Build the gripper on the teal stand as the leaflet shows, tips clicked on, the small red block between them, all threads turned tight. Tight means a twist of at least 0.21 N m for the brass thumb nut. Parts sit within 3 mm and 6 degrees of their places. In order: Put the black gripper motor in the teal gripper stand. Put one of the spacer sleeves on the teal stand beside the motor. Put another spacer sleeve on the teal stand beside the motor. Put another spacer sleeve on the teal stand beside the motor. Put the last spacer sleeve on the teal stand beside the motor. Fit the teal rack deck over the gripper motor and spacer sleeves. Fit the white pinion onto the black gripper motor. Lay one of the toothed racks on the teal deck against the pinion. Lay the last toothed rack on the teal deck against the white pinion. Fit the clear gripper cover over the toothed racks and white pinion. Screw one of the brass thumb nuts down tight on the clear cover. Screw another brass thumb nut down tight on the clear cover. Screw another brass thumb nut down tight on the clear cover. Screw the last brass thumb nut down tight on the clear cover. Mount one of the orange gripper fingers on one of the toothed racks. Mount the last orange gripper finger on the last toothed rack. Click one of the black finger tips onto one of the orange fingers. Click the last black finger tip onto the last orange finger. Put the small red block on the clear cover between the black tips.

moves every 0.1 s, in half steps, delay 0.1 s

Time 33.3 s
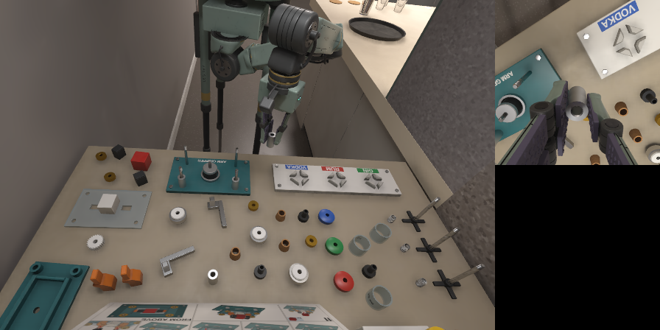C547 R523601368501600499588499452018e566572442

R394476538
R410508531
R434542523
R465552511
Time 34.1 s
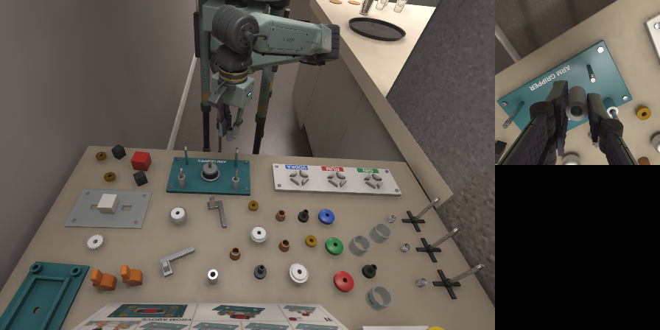C547 R500608377500600500588500452018e563571437

R500500500
R503500499
R514500497
R525502494
R526518495
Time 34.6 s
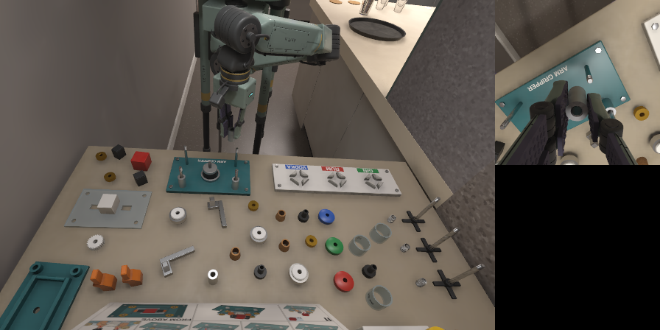C547 R502608376500600500588500452018e563572437

R521534496
R511534497
R503524499
R500518500
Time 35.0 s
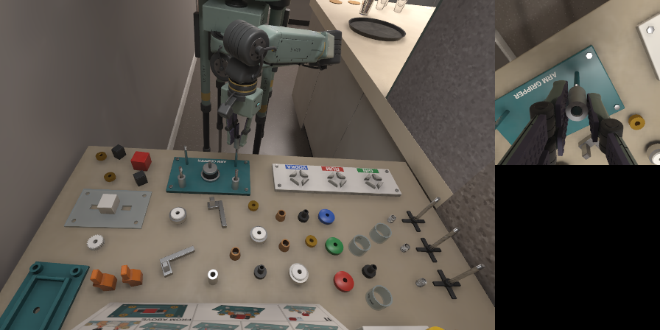C547 R505614376500600500588500452018e566575439

R500520500
R500530500
R500542500
R500548500
